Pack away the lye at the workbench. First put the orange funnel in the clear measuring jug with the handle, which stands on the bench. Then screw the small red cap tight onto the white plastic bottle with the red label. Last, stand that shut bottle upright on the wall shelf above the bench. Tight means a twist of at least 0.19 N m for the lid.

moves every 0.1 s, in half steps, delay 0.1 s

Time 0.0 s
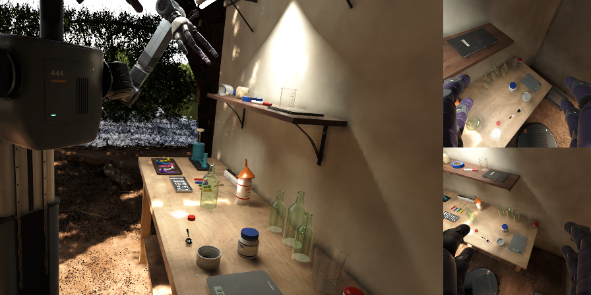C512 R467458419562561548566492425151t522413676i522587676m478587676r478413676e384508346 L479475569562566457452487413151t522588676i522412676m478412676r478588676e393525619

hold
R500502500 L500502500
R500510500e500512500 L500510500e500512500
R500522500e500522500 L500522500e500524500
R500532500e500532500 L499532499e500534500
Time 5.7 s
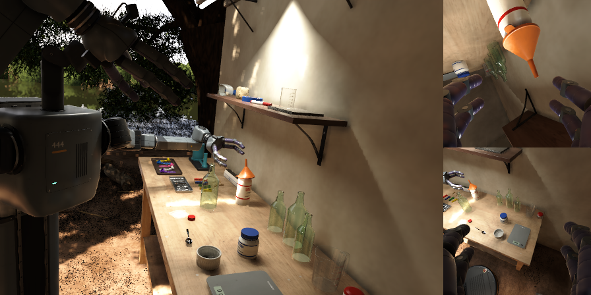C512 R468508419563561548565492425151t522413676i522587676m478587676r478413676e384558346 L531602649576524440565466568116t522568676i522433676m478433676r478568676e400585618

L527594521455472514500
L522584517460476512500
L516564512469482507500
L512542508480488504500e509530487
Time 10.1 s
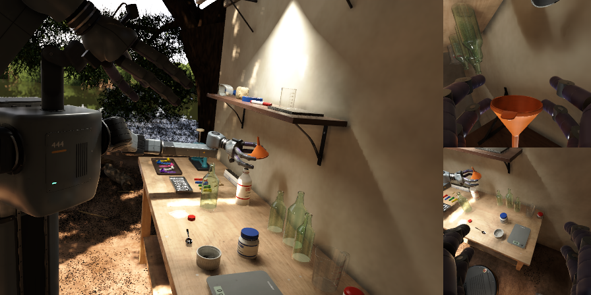C512 R467508419562561548566492425151t522413676i522587676m478587676r478413676e384558346 L559589624586518451552470580105t522563676i522438676m478447676r478552676e404588617

L529466405533498481500e497506497
L526474400534498480500e499504499
L524484395536496478500e499506499
L521492395539496478500e501504499
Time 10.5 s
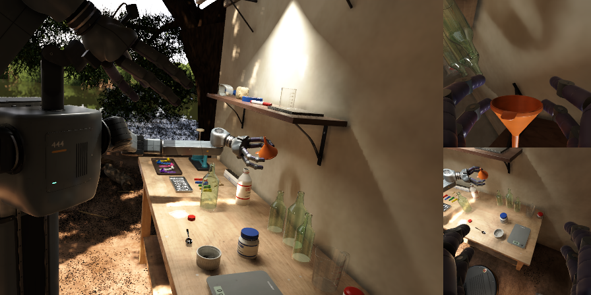C512 R468508419562561548565492425151t522413676i522587676m478587676r478413676e384558346 L566581600589516458543442569105t522563676i522438676m478447676r478552676e403589617

L519498396540496477500e507504498
L517504394540496474500
L517506394541496472500
L516504393543496474500
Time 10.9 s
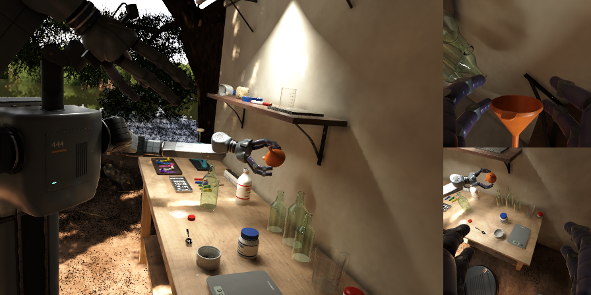C512 R467508419562561548566492425151t522413676i522587676m478587676r478413676e384558346 L571581578593510465527417548105t522563676i522438676m478447676r478552676e406589617

L514504394545498474500
L513502396547498472500
L516500401547500472500
L518500403548500473500
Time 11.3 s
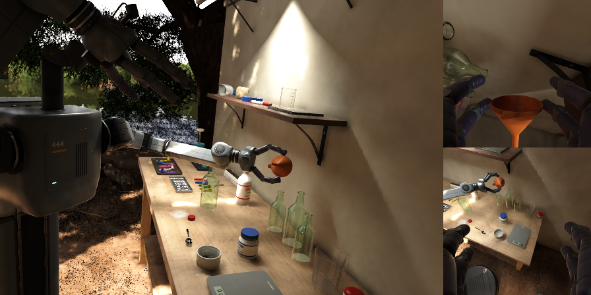C512 R467508419563561548565492425151t522413676i522587676m478587676r478413676e384558346 L574581555595501469507402516105t522563676i522438676m478447676r478552676e417576620

L523500405550498475500e585438496
L530504401555498477500e595456484
L537508402560496478500e602468473
L542512403563494481500
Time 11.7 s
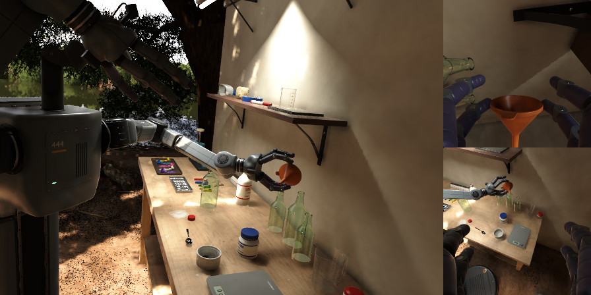C512 R467508419563561548565492425151t522413676i522587676m478587676r478413676e384558346 L580581533595495469488404476105t522563676i522438676m478447676r478552676e437565617

L546516407562492485500
L548520408562492488500
L551522411562492488500
L552524412562490491500
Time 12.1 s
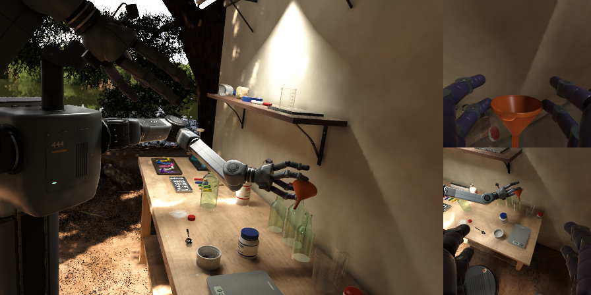C512 R468508419563561548565492425151t522413676i522587676m478587676r478413676e384558346 L588585515596497472480423439105t522563676i522438676m478447676r478552676e453562609

L556528413562488494500e594486423
L558532415562490494500e589482413
L557528419561490495500e580484408
L555530423558488496500e574484400
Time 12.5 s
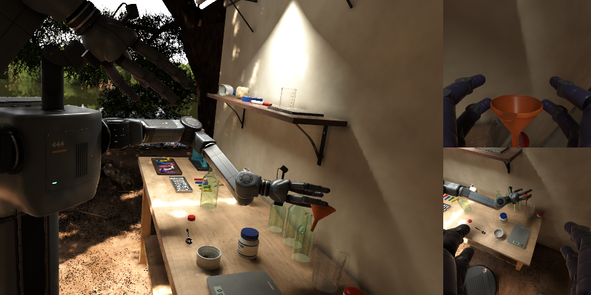C512 R468508419563561548565492425151t522413676i522587676m478587676r478413676e384558346 L602592494598503479481467408105t522563676i522438676m478447676r478552676e478559587

L548526438548490497500
L536516454535492500500
L521508476520496499500
hold
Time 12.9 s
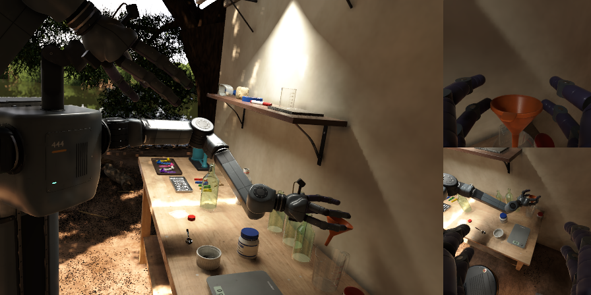C512 R468508419562561548565492425151t522413676i522587676m478587676r478413676e384558346 L611598481599506487487499401105t522563676i522438676m478447676r478552676e487557571

hold
L500496503499500501500
hold
hold
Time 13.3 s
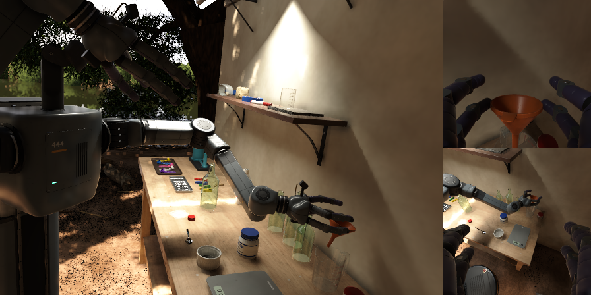C512 R467508419563561548566492425151t522413676i522587676m478587676r478413676e384558346 L611598482599507487487500401105t522563676i522438676m478447676r478552676e487557571

L499514499
L494534497
L493546499
L494548500
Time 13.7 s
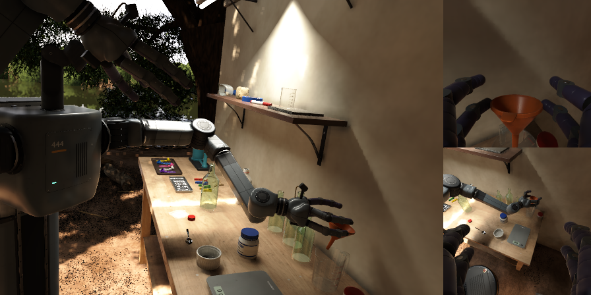C512 R467508419563561548565492425151t522413676i522587676m478587676r478413676e384558346 L611603481599507487487500401105t522563676i522438676m478447676r478552676e488559570

L494546500
L494542500
L494536500e501524496
L494534500e500524497
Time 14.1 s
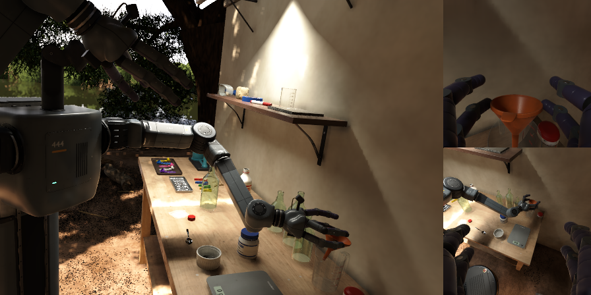C512 R468508419562561548565492425151t522413676i522587676m478587676r478413676e384558346 L610612481599507487487500401105t522563676i522438676m478447676r478552676e488564569

L496532502e500520497
L496528502
L494528500
L496526502
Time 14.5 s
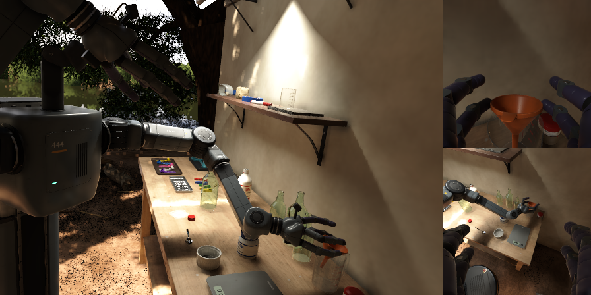C512 R468508419562561548565492425151t522413676i522587676m478587676r478413676e384558346 L609619481599507487487500401105t522563676i522438676m478447676r478552676e488567568

L496520502
L499508501
hold
hold
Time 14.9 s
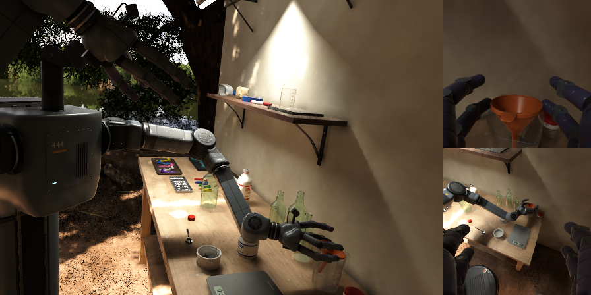C512 R468508419562561548566492425151t522413676i522587676m478587676r478413676e384558346 L608623482599507487487500401105t522563676i522438676m478447676r478552676e488568567

Rt500502500i500499500m500499500r500501500
Rt500510500i500490500m500490500r500510500 Lm500502500r500498500
Rt500512500i500488500m500488500r500512500 L500498500m500499500r500501500
Rt500510500i500489500m500489500r500511500 Lt500502500i500498500m500498500r500502500
Rt500507499i500490499m500490499r500510499 Lt500504500i500496500m500497500r500503500
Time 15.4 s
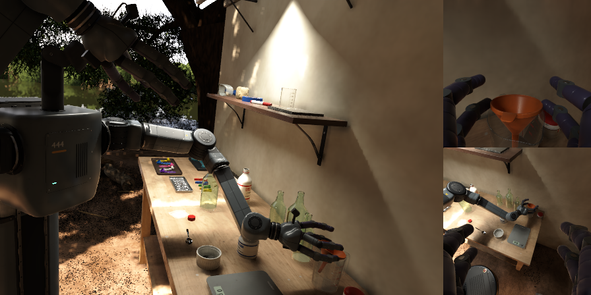C512 R468508419562561548566492425134t522423676i522577676m478577676r478423676e384558346 L608622482599507487487500401105t522563676i522438676m478447676r478553676e488568567

Rt500505500i500489500m500489500r500511500 Lt500505500i500495500m500496500r500504500
Rt500505500i500489500m500489500r500511500 Lt500503500i500495500m500490500r500511500
Rt500506500i500488500m500488500r500512500 Lt500500499i500499500
Rt500508500i500489500m500489500r500511500 Lt500498500i500502500
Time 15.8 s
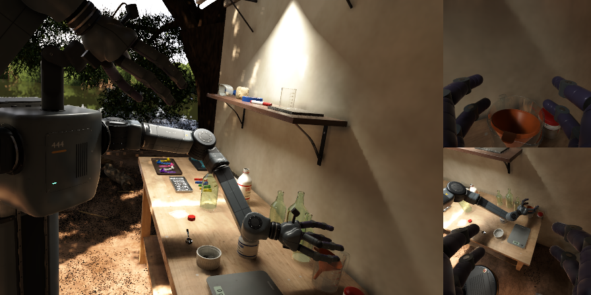C512 R468508419563561548565492425115t522430676i522564676m478564676r478436676e384558346 L608622482599507487487500401115t522567676i522433676m478440676r478560676e488568567

Rt500508500i500489500m500489500r500511500 Lt500498500
Rt500509500i500488500m500488500r500512500
Rt500509500i500495500m500495500r500505500
Rt500509500i500495500m500495500r500505500
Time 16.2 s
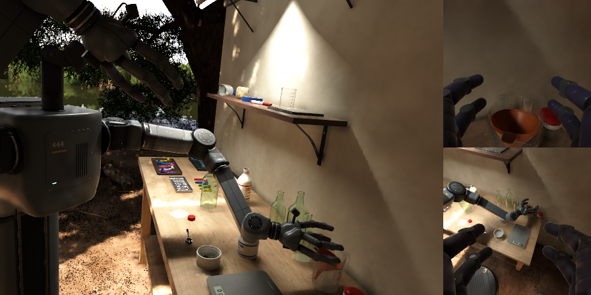C512 R468508419563561548565492425090t522441676i522550676m478550676r478450676e384558346 L608622482599507487487500401111t522565676i522435676m478436676r478564676e488568567

Rt500509500i500497500m500497500r500503500
Rt500498500i500498500m500498500r500502500
Rt500507499i500485498m500485498r500515498
Rt500505500i500499500m500499500r500501500
